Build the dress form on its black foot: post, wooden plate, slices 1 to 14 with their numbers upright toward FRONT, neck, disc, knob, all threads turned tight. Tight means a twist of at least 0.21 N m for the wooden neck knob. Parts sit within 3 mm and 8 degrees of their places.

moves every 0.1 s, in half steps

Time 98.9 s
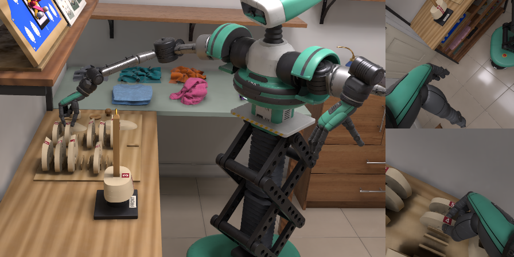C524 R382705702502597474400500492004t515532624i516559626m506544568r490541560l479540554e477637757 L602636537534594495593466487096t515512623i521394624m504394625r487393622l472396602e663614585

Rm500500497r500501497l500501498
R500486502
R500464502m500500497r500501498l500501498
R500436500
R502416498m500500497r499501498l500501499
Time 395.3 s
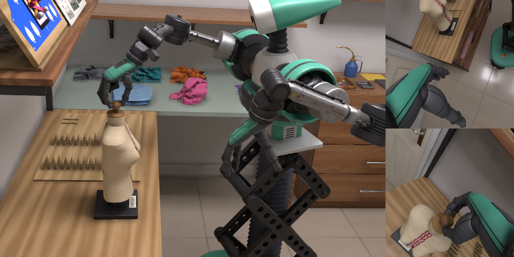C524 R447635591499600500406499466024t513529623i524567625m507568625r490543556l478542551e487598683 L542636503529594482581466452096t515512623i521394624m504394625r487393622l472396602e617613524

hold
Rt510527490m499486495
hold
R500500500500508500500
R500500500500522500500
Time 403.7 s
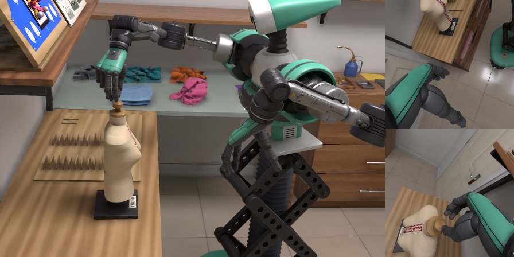C524 R447629591500600500473500404019t514530625i524564625m507564626r490540566l479539559e484605688 L542636503529594482581466452096t515512623i521394624m504394625r487393622l472396602e617613524

hold
hold
R502498502
hold
hold
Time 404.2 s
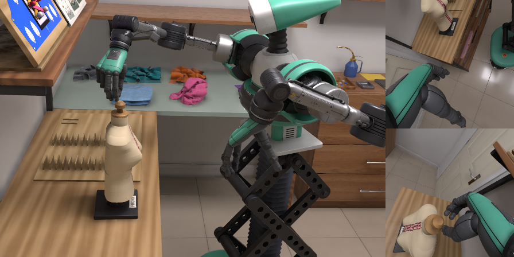C524 R447629591500600500473500404019t514530625i524564625m507564626r490540566l479539559e484605688 L542636503529594482581466452096t515512623i521394624m504394625r487393622l472396602e617613524

hold
hold
hold
hold
Rt501498500i500502500m500502500
Rt501493500i500507500m500508500
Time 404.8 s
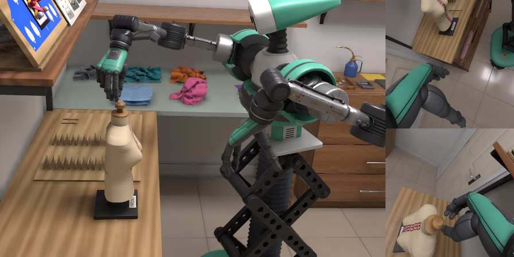C524 R447629591500600500473500404020t515529625i524564625m507564626r490540566l479539559e484605688 L542636503529594482581466452096t515512623i521394624m504394625r487393622l472396602e617613524

Rt500487500i500513500m500513500
Rt500487500i500513500m500513500
hold
hold
hold
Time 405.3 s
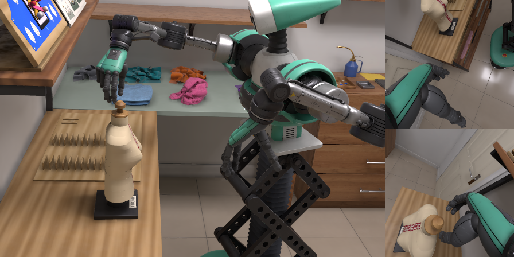C524 R447629591500600500473500404049t515515625i524579625m507579626r490540566l479539559e484605688 L542636503529594482581466452096t515512623i521394624m504394625r487393622l472396602e617613524

hold
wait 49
R500508500
R500516500
R500522500
R500520500
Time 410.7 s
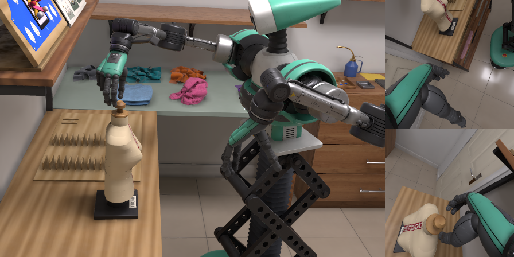C524 R447632591500600500473500404050t515514625i524579625m507579626r490540566l479539559e484606689 L542636503529594482581466452096t515512623i521394624m504394625r487393622l472396602e617613524

R500520500
R500518500
R500512500
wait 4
Rt500502500i500498500m500498500
hold
hold
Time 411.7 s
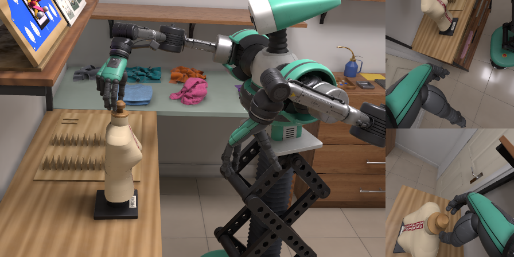C524 R447635591500600500473500404047t515516625i524578625m507578626r490540566l479539559e484608689 L542636503529594482581466452096t515512623i521394624m504394625r487393622l472396602e617613524

hold
R506500502t500503500i500497500m500496500
R512498502t500503499i500499500m500498499
R516498502t500509499i499496500m500495499r500500498l500501499
R514498502t500501500i500499500m500499500r499500500l500501500
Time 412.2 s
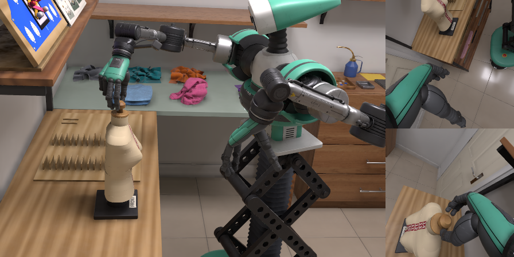C524 R449635591500600500473500404037t515522624i524575625m507573625r490540565l479539559e483608690 L542636503529594482581466452096t515512623i521394624m504394625r487393622l472396602e617613524

Rt500506499i500496499m500496499r500500499l500500499
Rt500498500i500499500m500501500r500500501l500500501
Rm500501500
R502500500t500502501i500497501m500496501
Ri500496500m500496500
Rt500504500i500495500m500495500
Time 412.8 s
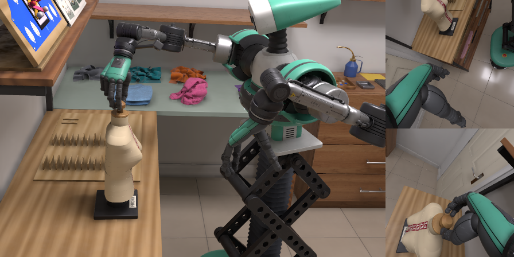C524 R450635591500600500473500404031t515524625i524571626m507570625r490540566l478539560e483608691 L542636503529594482581466452096t515512623i521394624m504394625r487393622l472396602e617613524

Ri500498500m500499500
Rt500507498i500496499m500496499r500500499l501500499
Rt501514497i499494499m499494498r500500497l501500497
Rt501517496i499492498m499492497
Rr500500497l501500497
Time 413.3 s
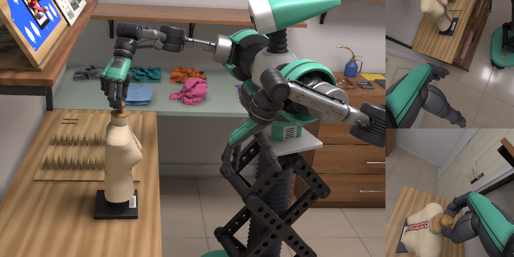C524 R450635591500600500473500404025t515528624i524568625m506568625r490540563l479539557e483608691 L542636503529594482581466452096t515512623i521394624m504394625r487393622l472396602e617613524

R498498500i499491498m500491498r500500497l501500498
R494498500l500500498
R490498498r500500497l500500498
R488498498t501513496i499493498m500493497l500500498
R488498498t501511497i499494498m500495497r500501497l500501498
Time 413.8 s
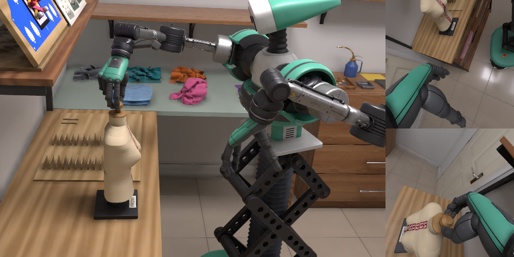C524 R448635591500600500473500404025t515527624i524567625m506567625r490540559l479540554e484608690 L542636503529594482581466452096t515512623i521394624m504394625r487393622l472396602e617613524

R490498500t501509498i499495499m500496498l500501498
R492498500r500501498l500501498
Rt501513497i499494498m500494498r500501498
Ri499493498l500501499
Rr499501499
Rr499502499
Rt502517495i499491498m500491497r500501500
Rt503530488i498484495m500485494r500500501l500500501
Rt505541481i497478493m499480491r500500501
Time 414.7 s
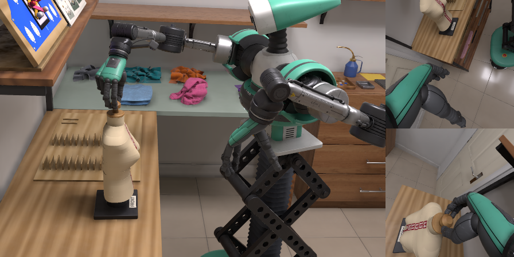C524 R446635591500600500473500404024t515528624i524567625m506567625r490542556l478542551e484608689 L542636503529594482581466452096t515512623i521394624m504394625r487393622l472396602e617613524

R500498500498508500500i497479492r500501500
R500498500498514500500i497478492m499480491l501500499
R500498500500512502500t505537483i497479493m500481492
Rt505534485i497481493m500482492r500500499
Rt505532487i498483494m500483493
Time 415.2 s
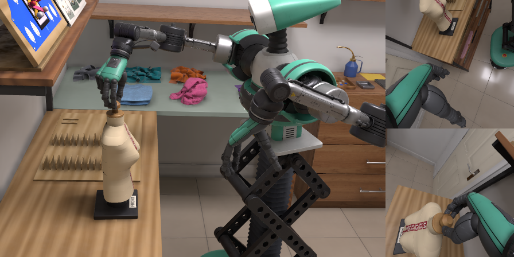C524 R446635591499600500467500406023t514528624i523567625m506567625r490543556l478542551e484607689 L542636503529594482581466452096t515512623i521394624m504394625r487393622l472396602e617613524

Rt505530489i498484495m500484494
Rt505529489m500485494
Rt504527490i497485495m499486494
R502498500500504500500t504526491i498486496
R502498500500510500500t504525492m499487495
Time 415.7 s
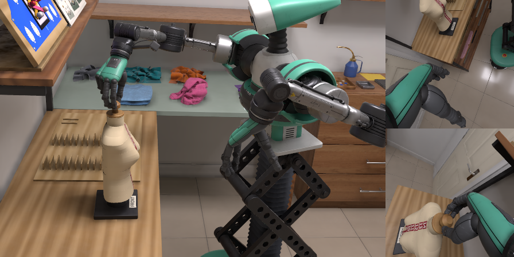C524 R446635591499600500466500406024t514528624i524567625m506567625r490543556l479542551e484607689 L542636503529594482581466452096t515512623i521394624m504394625r487393622l472396602e617613524

R500498500500510500500i498487496
hold
hold
R500498502498502500500
hold
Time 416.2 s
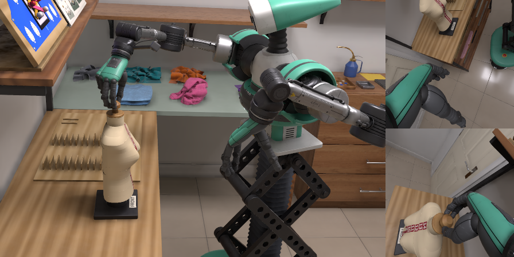C524 R446635591499600500462499408024t513527624i524566625m506567625r490543556l479542551e484607690 L542636503529594482581466452096t515512623i521394624m504394625r487393622l472396602e617613524

hold
Rt506526491
hold
R502498498500506500500
R500498500500510500500e502486502
R500498500500510500500t507527491i498486496e502490502
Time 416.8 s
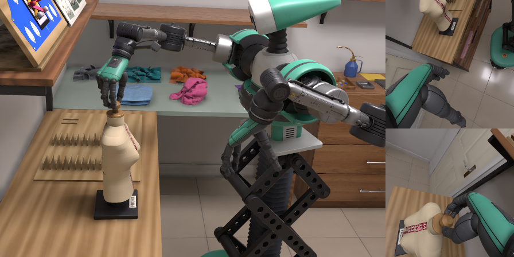C524 R446635591499600499459499409024t513528624i524566625m506567625r490543556l479542551e484606690 L542636503529594482581466452096t515512623i521394624m504394625r487393622l472396602e617614524

Re502492504
hold
hold
hold
R500498500500506500500t508525492i497487496
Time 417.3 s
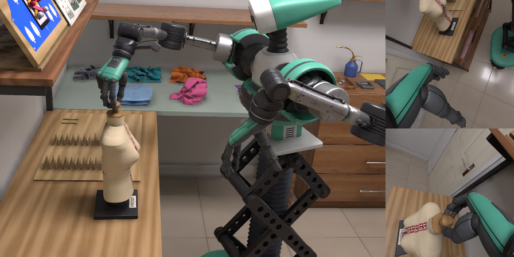C524 R446635591500600499457499410024t514528624i525566625m506567625r490543556l479542551e484605691 L542636503529594482581466452096t515512623i521394624m504394625r487393622l472396602e617613524

R500498500500512500500
hold
hold
hold
R500500500500508500500
R500500500500512500500
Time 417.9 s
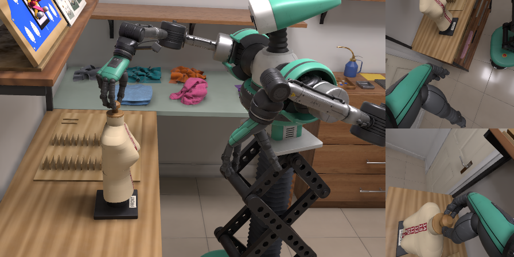C524 R446635591500600500452499413024t513527624i524566625m506567625r490543556l479542551e484605691 L542636503529594482581466452096t515512623i521394624m504394625r487393622l472396602e617613524

R500498500500510500500
Rt510525491
hold
hold
R500498500500508500500
R502498500500514500500
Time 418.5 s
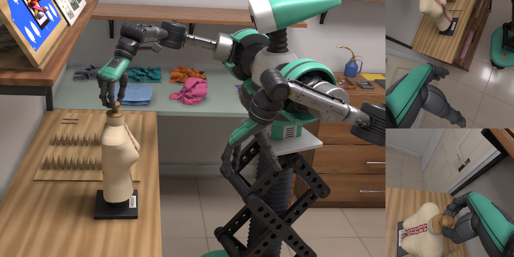C524 R446635591500600500447500415024t513527624i524565625m506567625r490543556l479542551e484604691 L542636503529594482581466452096t515512623i521394624m504394625r487393622l472396602e617613524

hold
R500498502
Rt511526491
hold
hold
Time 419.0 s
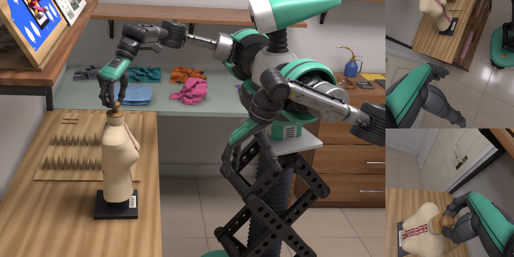C524 R446635591500600500444500417024t514527624i524565625m506567625r490543556l479542551e484604691 L542636503529594482581466452096t515512623i521394624m504394625r487393622l472396602e617613524

R500498500500484500500
R500498500500466502500t508519494i498491497m500490496
R498500500500472500500t502507499i499497499m500497499
R500498500500488500500t497500500i500501500m500501500
Rt497499500m500502500
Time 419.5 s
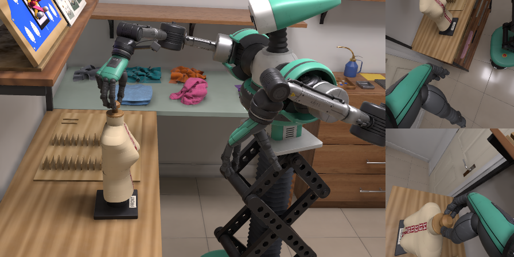C524 R446635591499600500459500409027t515525625i524567626m506568625r490543556l479542551e484606690 L542636503529594482581466452096t515512623i521394624m504394625r487393622l472396602e617613524

Rt498499500i500501500m500502500
R500500500t499498500i500502500m500502500
Rt499495499i500505500m500505500r500499501l500499501
Rt500490499i500510500m500509500r500499502l501497503
Rt501493500m500507500r500498506l500498505
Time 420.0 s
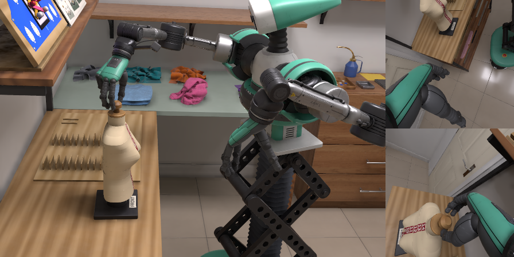C524 R446635591499600500458499409042t514518624i524574626m506576626r490542558l479539553e484606690 L542636503529594482581466452096t515512623i521394624m504394625r487393622l472396602e617613524

Rr500499504
Rr500497504
Rr500498503l501500502
R500498500r500499503
R500488502l500500502
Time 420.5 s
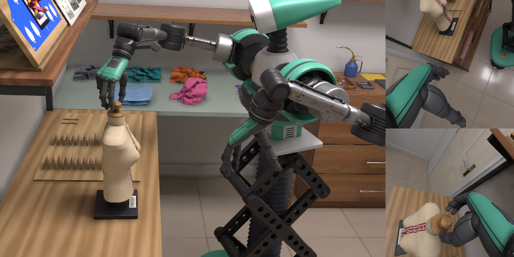C524 R446635591499600500458500409047t515516625i524578626m506578626r490539564l479539557e484606690 L542636503529594482581466452096t515512623i521394624m504394625r487393622l472396602e617613524

R502476502l500500502
R502470500r500501501
R500474500r500501501l500500502
R500484500r500501501
Rr500500501
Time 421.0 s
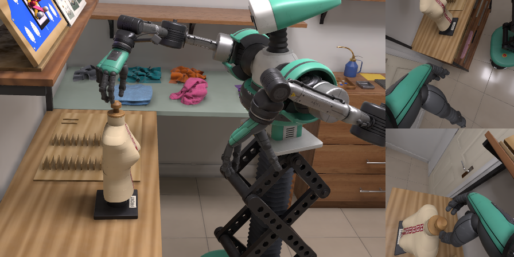C524 R446630591499600500458500409047t515516625i524578626m506578626r490540565l478539560e484604689 L542636503529594482581466452096t515512623i521394624m504394625r487393622l472396602e617613524

hold
hold
hold
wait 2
Rt500499500i499502500m500498499
Rt500492501i497510501m499485492
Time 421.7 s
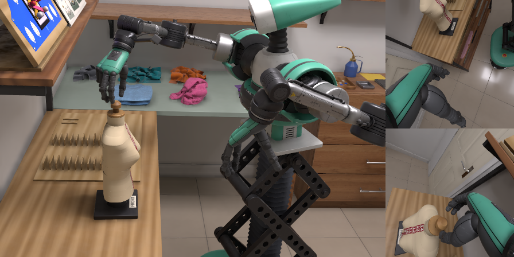C524 R446630591499600500458499409047t515516625i524578626m506577625r490540566l478539560e484604689 L542636503529594482581466452096t515512623i521394624m504394625r487393622l472396602e617613524

Rt500482501i495520501m499474477
Rt500476499i494524499m500471460
Rt500480497i494517496m501482459
Rm501492477
Rm501497492
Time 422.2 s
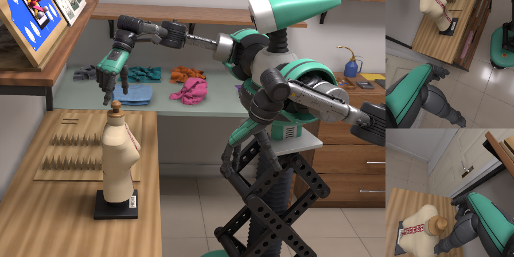C524 R446630591499600500458499409069t515489623i516602625m506544578r490540566l478539560e484604689 L542636503529594482581466452096t515512623i521394624m504394625r487393622l472396602e617613524

Rm500500496
hold
Ri500504499
hold
Rt500502501i499499500
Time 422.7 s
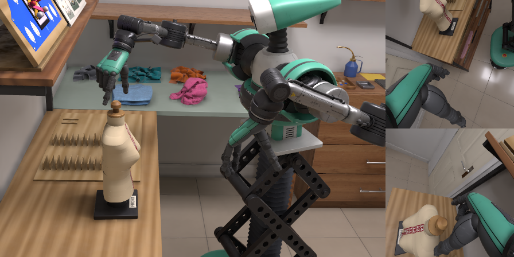C524 R446630591499600500458499409071t515488623i515605624m506544574r490540566l478539560e484604689 L542636503529594482581466452096t515512623i521394624m504394625r487393622l472396602e617613524

Rt500512501i499492501
Rt501516501i500488501
Rt500514498i500486496
Rt500510493i500488491
Rt500511486i501488484
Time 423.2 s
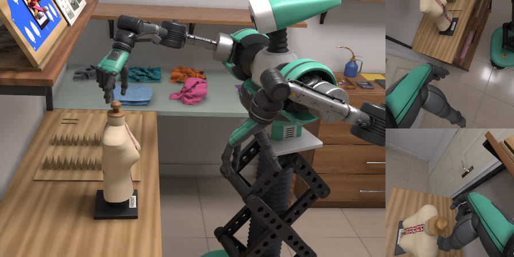C524 R446630591499600500458499409044t515506622i515586621m506544574r490540566l478539560e484604689 L542636503529594482581466452096t515512623i521394624m504394625r487393622l472396602e617613524

Rt501510485i501489486
Rt500504491i500497492
Rt500505495i500497498
Rt500507497i501496498m500500499r500500499l501500499
Rt500502499i500498500m501500500r499500500l501500500
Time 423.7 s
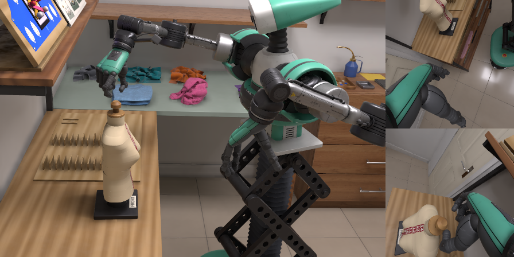C524 R446630591499600500458499409027t516518607i516575608m506544574r490540566l478539560e484604689 L542636503529594482581466452096t515512623i521394624m504394625r487393622l472396602e617613524

Rt501503499i501496499l500500499
Rt501499500i500501501m500500501r500500501l500500501
Rt500499500l501500500
Rl501500500
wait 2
R502514502
R504530504
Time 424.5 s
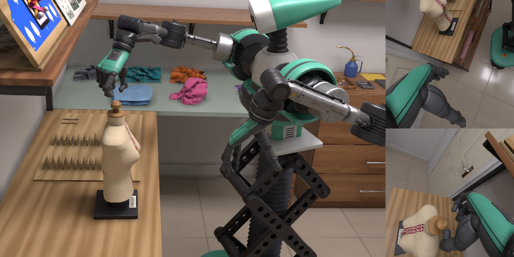C524 R446630591499600500458499409026t516518607i516575608m506544575r490540566l479539560e484604689 L542636503529594482581466452096t515512623i521394624m504394625r487393622l472396602e617613524

R502542504
R500540504
R500532500e498508508
R502522500
R500512500
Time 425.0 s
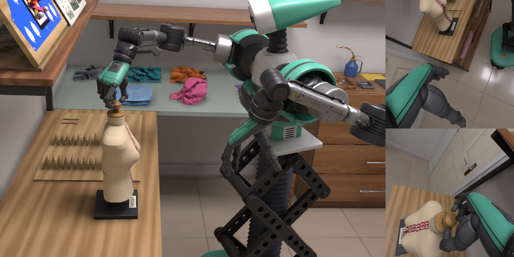C524 R447639591499600500458500409026t516518607i516575608m506544575r490540566l479539560e483607692 L542636503529594482581466452096t515512623i521394624m504394625r487393622l472396602e617614524

R500512500
R500514502
R500518502m500500501
hold
hold
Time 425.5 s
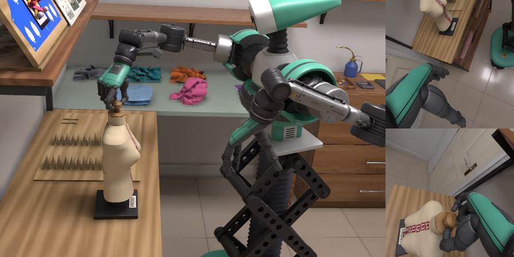C524 R447640591499600499458499409026t516518607i516575608m506543571r490540566l479539560e483608692 L542636503529594482581466452096t515512623i521394624m504394625r487393622l472396602e617613524

hold
Rt501506500i501494500
Rt501511500i501489500
Rt501511500i501488500
Rt500505500i500495500
Rt500499499i501496498m500500503r500500499
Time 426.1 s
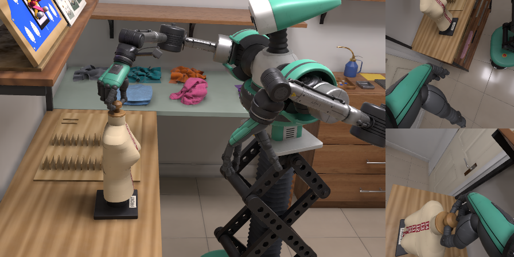C524 R447640591499600499458499409016t517524607i517567609m506544571r490540566l479539560e483608692 L542636503529594482581466452096t515512623i521394624m504394625r487393622l472396602e617614524

Rt501509496i503487493m500500501r500500497l500500498
Rt502518492i504480488m500500498l500500497
Rt502522491i504480488m500500497r500500497
Rt502523490i503477487m500500497r500500497l501500497
Rt502524489m500500497r500500497
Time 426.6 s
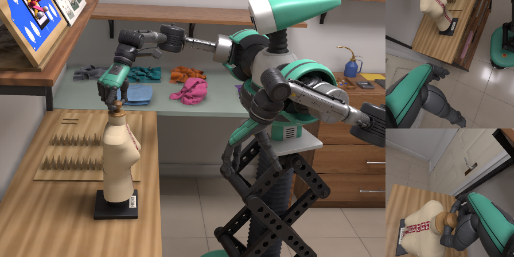C524 R447641591499600499458499409014t517525606i518564607m506544566r490540562l479539556e483608692 L542636503529594482581466452096t515512623i521394624m504394625r487393622l472396602e617614524

Rm500500497r500500497l501501498
Rt502523490r500500497l500500498
hold
Rm500501499r500501498l500500498
hold
R498510500500502500500
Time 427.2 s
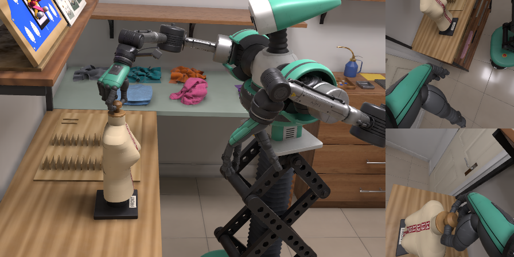C524 R447641591499600499458499409014t517526606i518565607m506545563r491540558l479540553e483608692 L542636503529594482581466452096t515512623i521394624m504394625r487393622l472396602e617614524

R496510498500512500500m500500499r499501499l500501499
R494510496500520500500
R496510498502518500500
R496510500t504522490r500501499l500501499
hold
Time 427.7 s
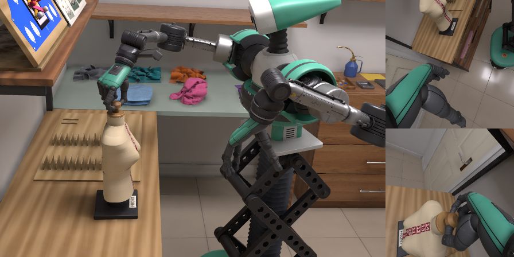C524 R446641591499600499449499414013t515526606i519565607m506545562r490542557l478541551e483607692 L542636503529594482581466452096t515512623i521394624m504394625r487393622l472396602e617614524

hold
R498510500500510498500r500501499
R498510500500518498500
R498510500500516500500
R498510500502508500500
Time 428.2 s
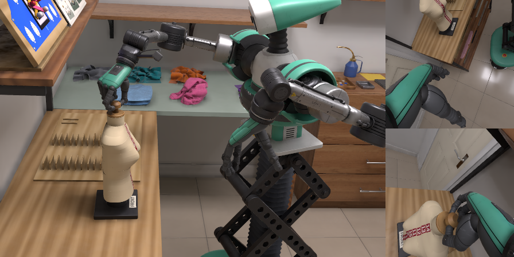C524 R447641591499600499443498418013t514527606i519565607m506545562r490542556l478541551e484606692 L542636503529594482581466452096t515512623i521394624m504394625r487393622l472396602e617614524

hold
hold
R498510502500512500500t508522490
R498510502500520500500
R498510502502518498500
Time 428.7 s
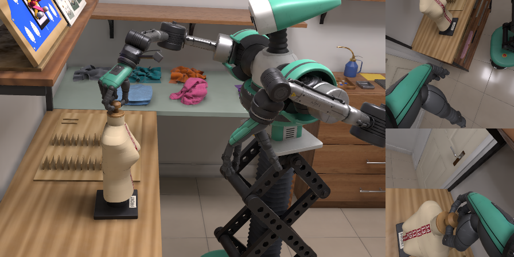C524 R447641591499600499437498422013t514527606i519565607m506545562r490542556l478541551e484606692 L542636503529594482581466452096t515512623i521394624m504394625r487393622l472396602e617614524

hold
R496510500
hold
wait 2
R498510500500512500500
R498510500500520500500
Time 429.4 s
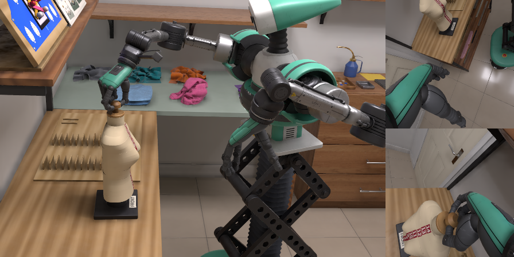C524 R446641591499600499434499425013t514527606i519565607m506545562r490542556l478541551e484605691 L542636503529594482581466452096t515512623i521394624m504394625r487393622l472396602e617614524

R498510502502518500500t509523490e502490494
Re502492496
hold
hold
R498510500500514498500
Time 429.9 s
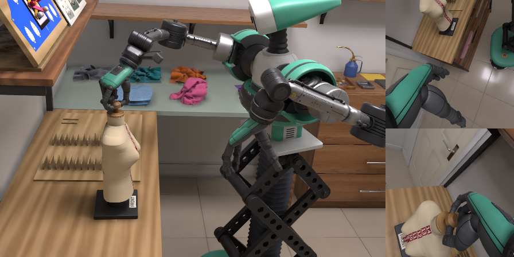C524 R446641591499600499430499429013t514527606i519565607m506545562r490542556l478541551e484604690 L542636503529594482581466452096t515512623i521394624m504394625r487393622l472396602e617614524

R498510500500522498500
Rt510523490
R498510500502510500500
R496510502
hold
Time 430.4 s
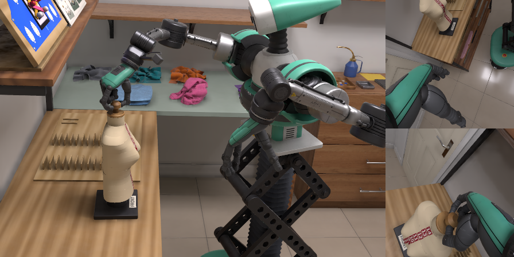C524 R446641591499600499423499436013t514527606i519565607m506545562r490542556l478541551e485603689 L542636503529594482581466452096t515512623i521394624m504394625r487393622l472396602e617614524

hold
hold
R498510500502512500500t511523489
R498510502500520500500
R498510500500518500500
hold
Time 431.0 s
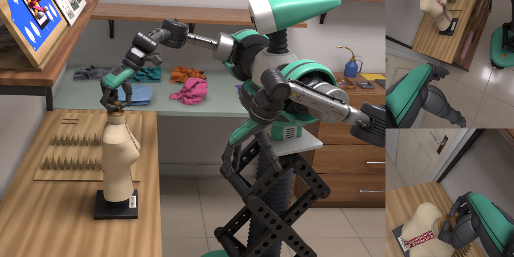C524 R446642591499600499418499443000t524539601i520550601m506545562r490543556l478541551e485602689 L542636503529594482581466452096t515512623i521394624m504394625r487393622l472396602e617614524

Rt501521491i503482490
Rt496509497i501493498
Rt495494505i498510506m500499512r500498510l501498508
Rt494493504
Ri498509504m500499511
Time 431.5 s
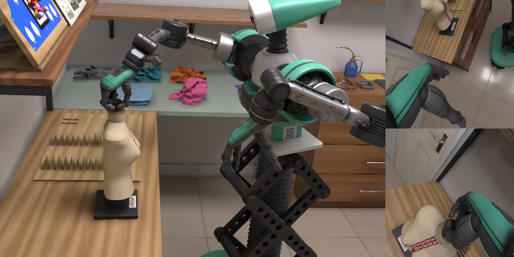C524 R446642591499600499418499443001t519535606i519559607m506544572r490540564l479539558e485602688 L542636503529594482581466452096t515512623i521394624m504394625r487393622l472396602e617614524

R500500500m500500505
Rm500500504r500500502l500500501
hold
R498494502
R500484502
R500474500m499501501
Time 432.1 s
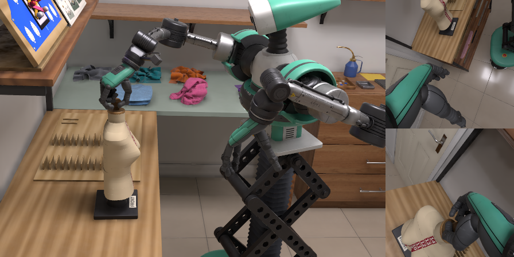C524 R446640591499600499418499443004t518533606i518561608m506543576r490540567l479539559e485602688 L542636503529594482581466452096t515512623i521394624m504394625r487393622l472396602e617614524

R500470500m500500499
R500470500m500500498r500500499
R500472500
R500480500
hold
